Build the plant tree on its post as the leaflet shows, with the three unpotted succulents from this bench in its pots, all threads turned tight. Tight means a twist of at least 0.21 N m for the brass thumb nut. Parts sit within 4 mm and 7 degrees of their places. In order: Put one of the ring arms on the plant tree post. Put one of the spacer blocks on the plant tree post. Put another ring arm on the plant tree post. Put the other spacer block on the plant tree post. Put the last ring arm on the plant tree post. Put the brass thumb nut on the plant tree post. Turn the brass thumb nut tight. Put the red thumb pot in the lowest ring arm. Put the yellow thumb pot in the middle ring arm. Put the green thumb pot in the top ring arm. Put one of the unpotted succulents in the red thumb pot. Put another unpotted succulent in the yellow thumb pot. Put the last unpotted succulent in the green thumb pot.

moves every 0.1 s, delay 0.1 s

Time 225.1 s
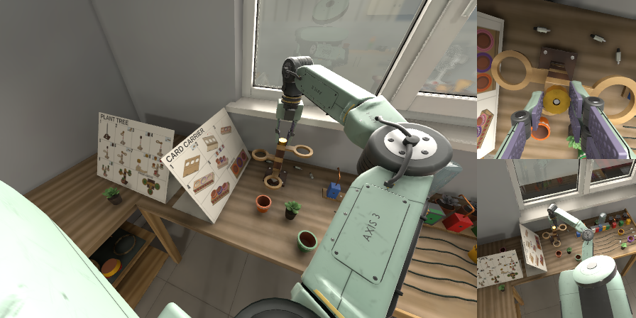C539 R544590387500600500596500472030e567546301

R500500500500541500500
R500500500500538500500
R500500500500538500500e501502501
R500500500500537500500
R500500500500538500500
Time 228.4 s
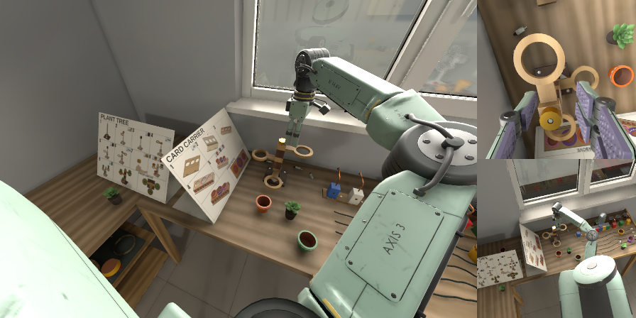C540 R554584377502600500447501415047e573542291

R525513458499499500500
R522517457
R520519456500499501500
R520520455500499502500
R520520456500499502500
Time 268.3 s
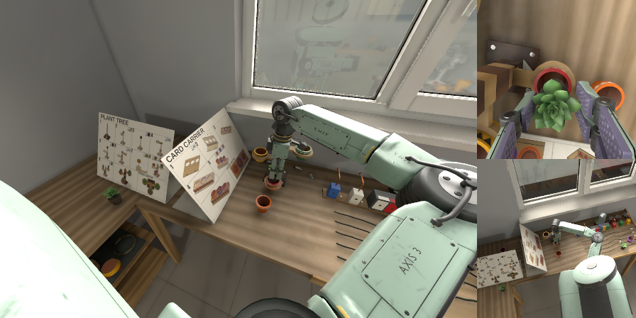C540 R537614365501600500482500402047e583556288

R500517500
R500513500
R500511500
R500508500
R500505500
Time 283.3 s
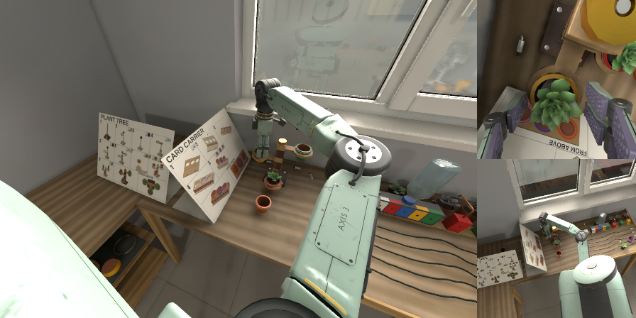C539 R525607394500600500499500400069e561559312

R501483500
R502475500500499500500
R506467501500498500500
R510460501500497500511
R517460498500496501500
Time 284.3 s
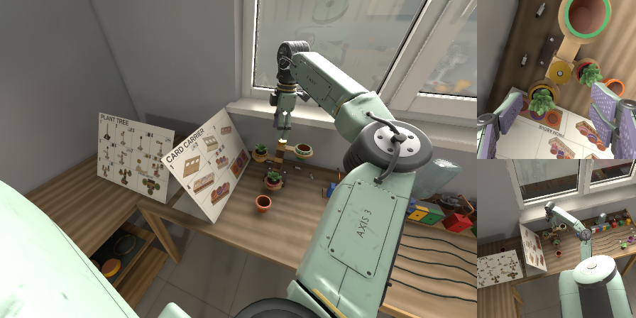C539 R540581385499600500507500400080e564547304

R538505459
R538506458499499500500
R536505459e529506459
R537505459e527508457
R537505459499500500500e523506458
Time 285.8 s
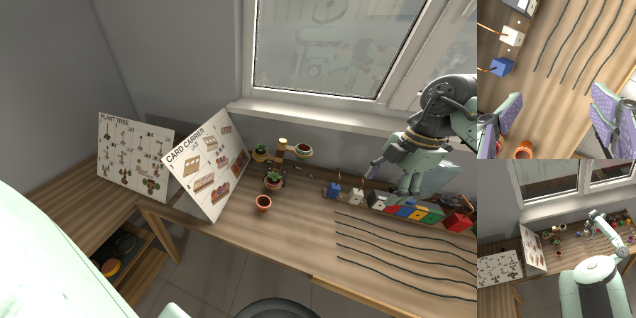C540 R601588320501600501509501400080e596551235

R537507460499499500500
R537509461e492497468
R538512463e491496471
R539514465500499499500
R540519466
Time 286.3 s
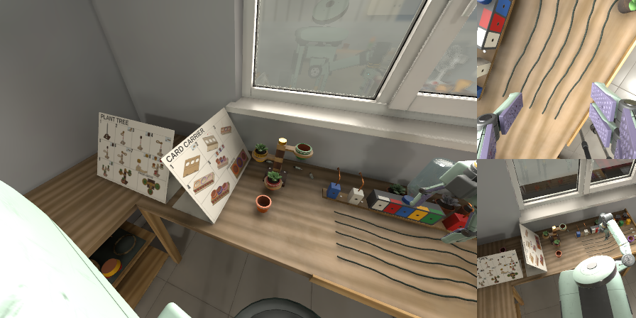C539 R621593299501600500510500401080e593553217

R539520468500499500500
R539521468
R540521467500499500500
R540522467
R540522468499498499500
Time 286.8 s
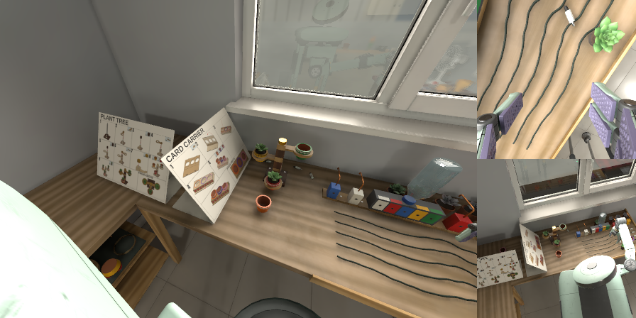C539 R642603282500600501512501401080e593560209

R540522468
R535518472500499499500
R530516475
R521511483
R514507490499499500500
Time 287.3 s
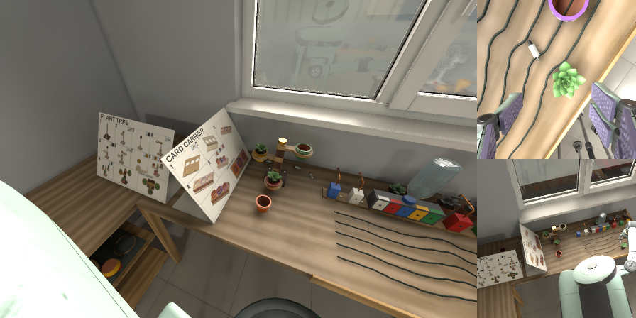C539 R661614267500600501514500401080e594567208

R506503496
hold
hold
hold
hold
R500500501
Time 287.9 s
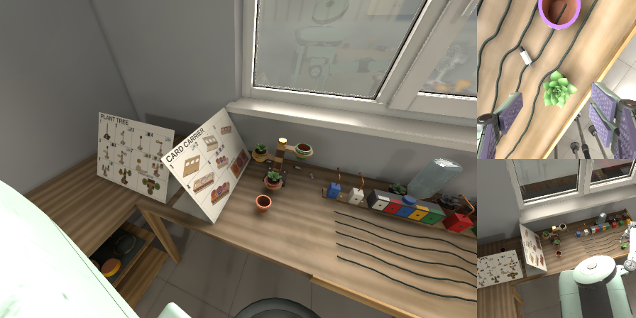C539 R664615265500600500515500401080e594567209

hold
R501500501
hold
R500500501
hold
R499501500
R499505499
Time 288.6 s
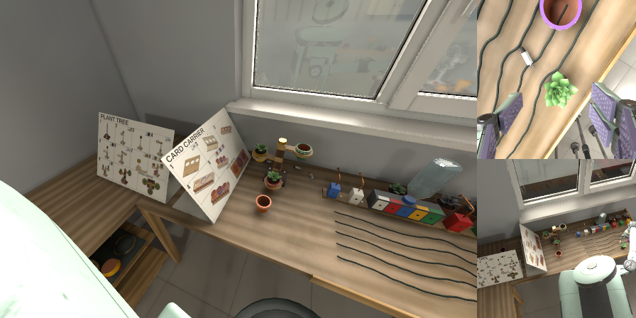C539 R664615266500600500515500401080e595567209

R498511498
R497520498
R496526498
R497525498
R499521499
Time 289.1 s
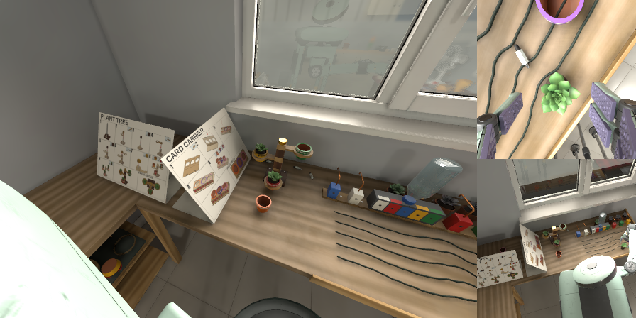C539 R662623265500600500515500401080e594571207

R500515500
R500509500
R500503500
hold
R500500500500500500460
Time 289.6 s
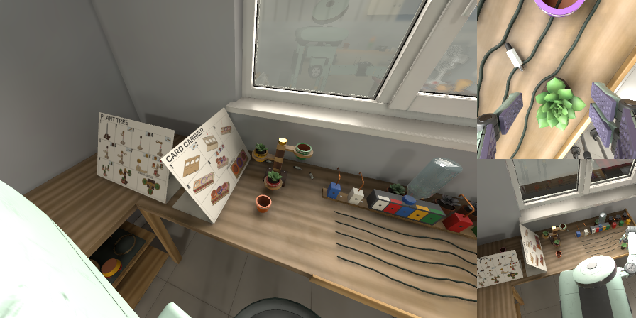C539 R662630265500600500515500401080e594575205

R500500500500500500460
R500500500500500500460
R500500500500500500464
hold
hold
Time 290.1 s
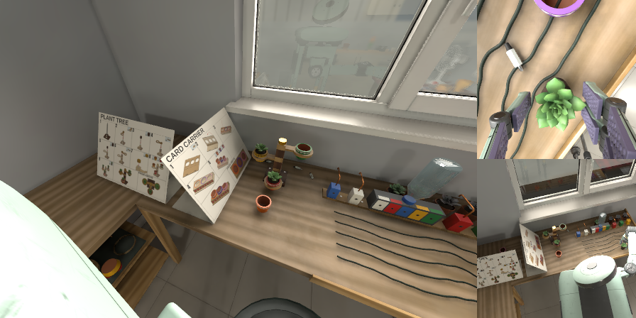C539 R662630265500600500515500401057e594575205

hold
hold
hold
hold
R500496500
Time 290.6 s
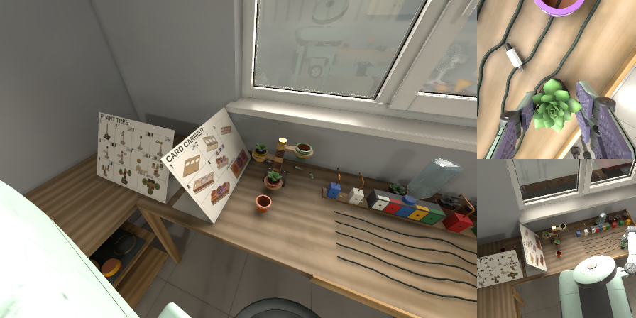C539 R662630265500600500515500401047e594575205

R500492501
R497485504
R493480508
R486476516500501500500
R480474523
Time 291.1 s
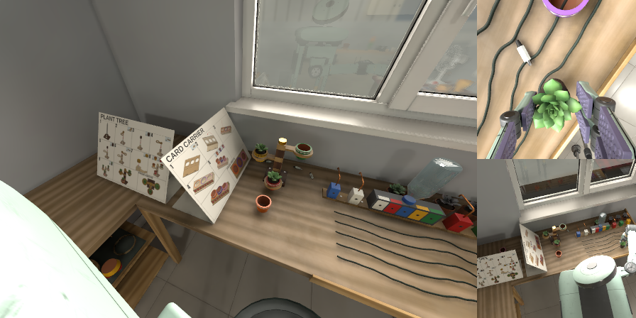C539 R660623267500600500515500401047e594572206

R474474531e501489507
R470476534500501500500e503491510
R468477537e502489511
R469478536500501501500
R468476537
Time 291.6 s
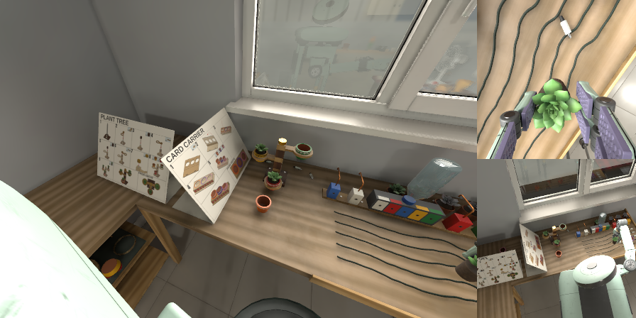C539 R645610284501600500513500401047e594566210

R468476537501501501500
R468476537
R468477537500501500500
R469477537500501500500
R468477537
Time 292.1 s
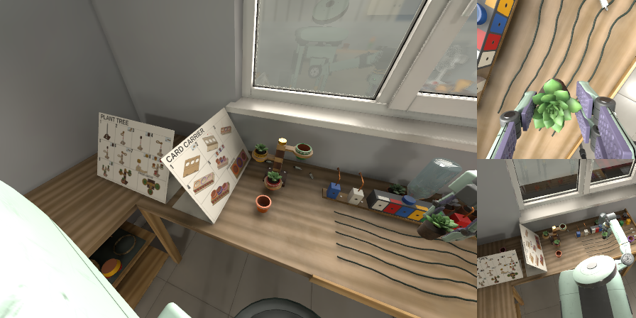C539 R628597304501600500511500401047e595557220

R469479536500501501500
R468481537
R467483539500501500500
R467485540
R466486540
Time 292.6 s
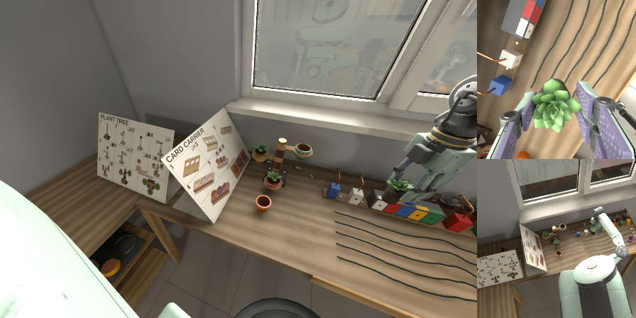C539 R610587324500600500510500400047e595549236

R467487539501501500500
R466487540
R467487540500501500500e491493539
R466487540500501500500e489494541
R466487540
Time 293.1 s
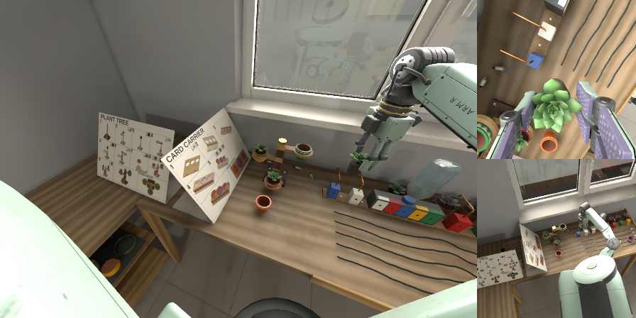C539 R592580345500600500508500400047e591544256

R465487540501501499500
R466488540
R467493540501502500500
R469498539501503500500
R472503536500504500500
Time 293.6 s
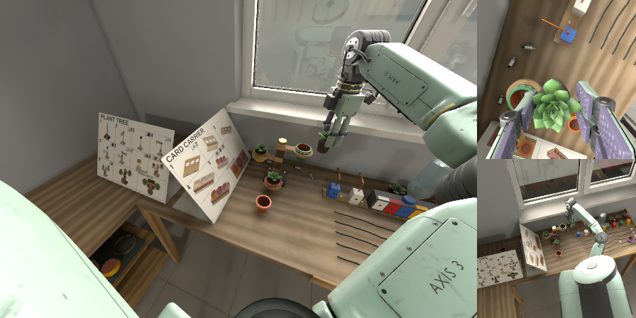C539 R573574366501600500505500400047e581540278

R476507531500504500500
R484508522501504500500
R491506514
R496502507
hold
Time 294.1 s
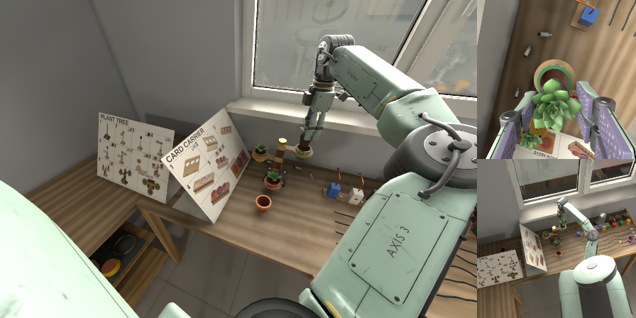C539 R564577379501600500499500400047e573542292

hold
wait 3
R500500499
hold
hold
hold
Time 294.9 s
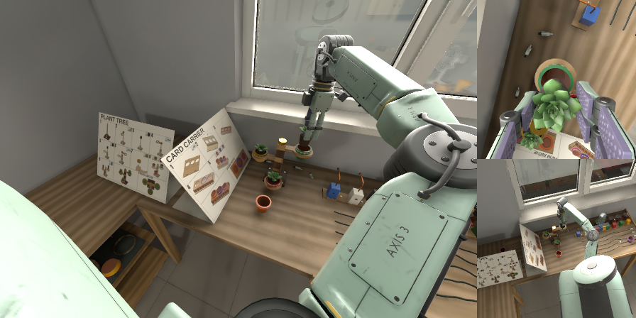C539 R564577379501600500500500400047e573542292

R501502499
R502505499
R502509498
R502513498
R502515499
R501516500
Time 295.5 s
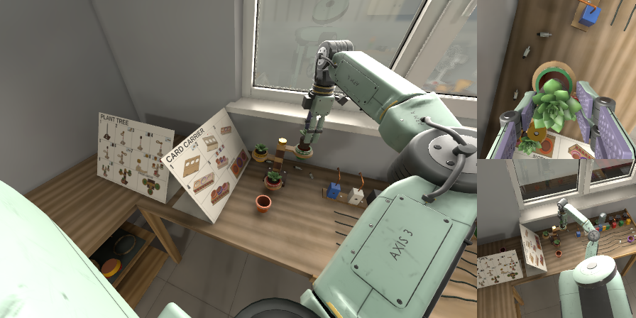C539 R565581378501600500500500400047e575543291

R500516500
R500514500
R500512500
R500510500
R500507500
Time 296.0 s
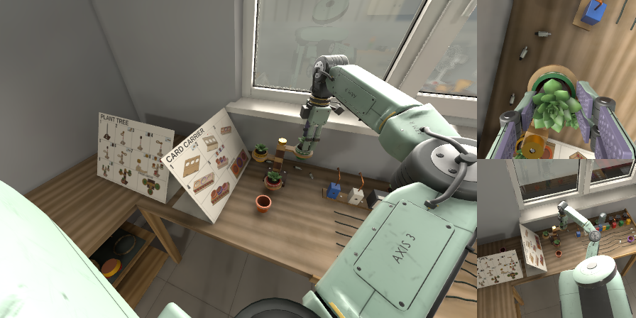C539 R565589378501600500500500400047e577547290

R500504500
hold
hold
R500500500
hold
R500500500500500500517
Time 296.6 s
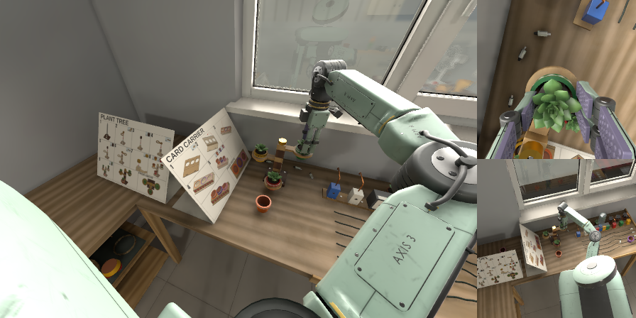C539 R565591378501600500500500400047e578548290

hold
hold
hold
hold
hold
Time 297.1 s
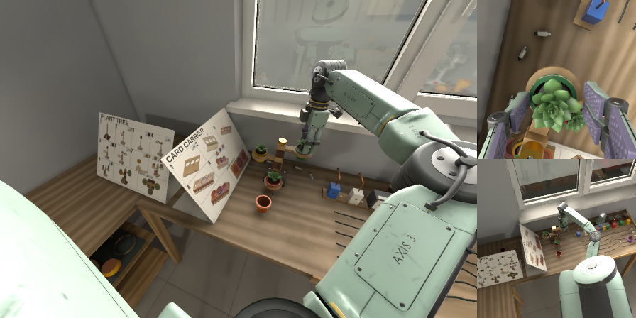C539 R565591378501600500500500400064e578548290

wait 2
R500496500
R500492500
R499485501500501500500
R497481502
R493479499
R490481493500501499516
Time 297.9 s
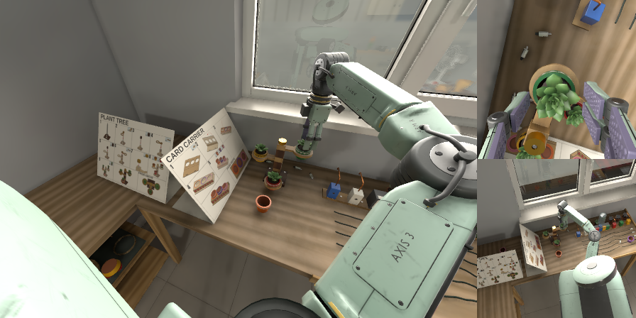C539 R564585378500600500499500400064e576545291

R488486481
R486491469
R485492458
R486491453e517493463
R487490455499499501500
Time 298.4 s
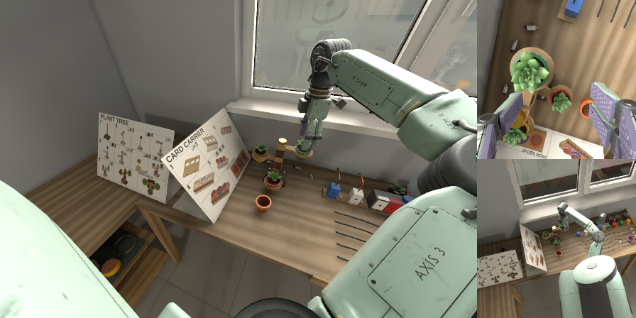C539 R558578366502600501498501400080e579539281

R489490462e512500474
R492492472499499502500e510506484
R495495483e507508493
R497498492e504505498
Re501502501
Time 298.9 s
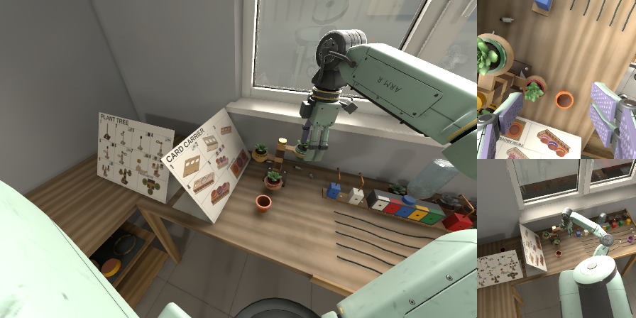C539 R553574348501600501499501400080e585539268

hold
hold
hold
hold
hold
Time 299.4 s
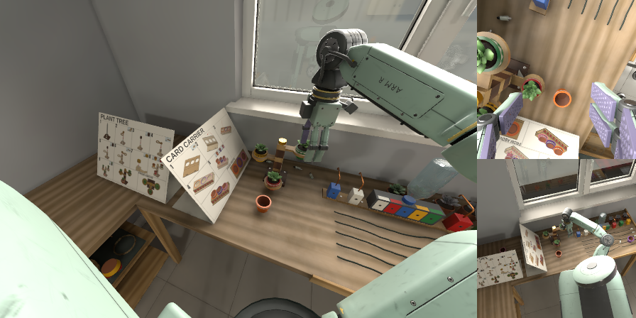C539 R553573348500600500499500400080e586540268

hold
hold
hold
hold
hold
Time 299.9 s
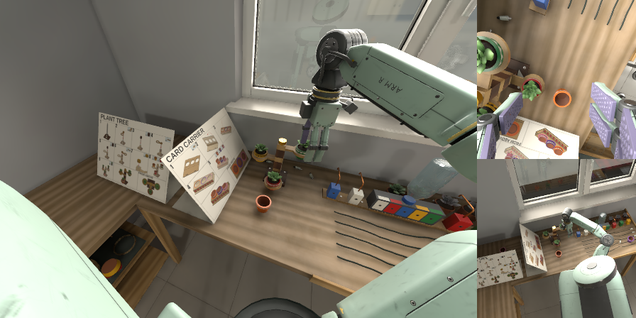C539 R553573348500600500499500400080e586540268

done
